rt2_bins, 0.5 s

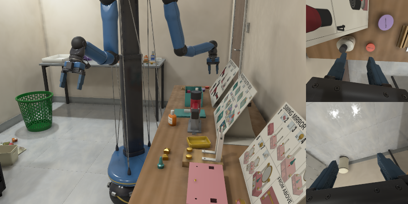R 325 -526 1012, 27 -34 -90, 76 65 -2, 94. L 47 663 904, -2 14 -99, -77 -63 -7, 50. Base. Camera 1623 -760 1336, -83 45 -31, 48 88 -1

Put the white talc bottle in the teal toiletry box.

0 128 128 128 128 128 128 0 128 128 128 128 128 128 120 114 165 120
